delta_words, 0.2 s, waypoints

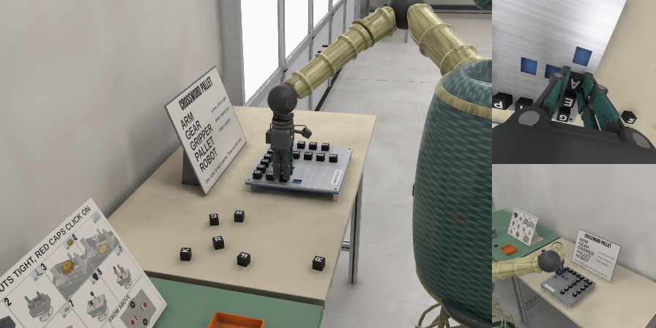R 81 761 1516, -1 100 -1, -30 -1 -95, 24. Base. Camera 833, -2 43 90, 100 4 0

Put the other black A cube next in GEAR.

R down 6 tipaway 0 close 23 B500500500
